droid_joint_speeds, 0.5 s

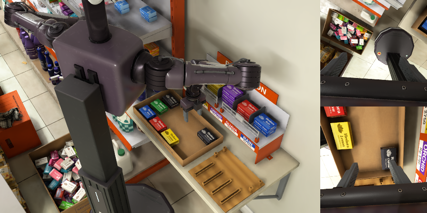R joints 82 60 -118 124 -63 -22 86, 314 -233 984, 0 -1 -100, 89 -45 0, 65. L joints 103 85 -127 140 -73 -18 142, 260 291 1058, 0 0 -100, 0 -100 0, 110. Torso joints 925. Base. Camera -718 -750 2240, 58 39 -72, 52 -86 -5

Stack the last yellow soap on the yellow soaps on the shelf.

[-0.47, -0.58, -0.05, -0.16, 0.19, -0.43, 0.39, 0.41, 0.00, 0.00, 0.00, 0.00, 0.00, 0.00, 0.00, 0.00, 0.000, 0.000, 0.000, 0.000]
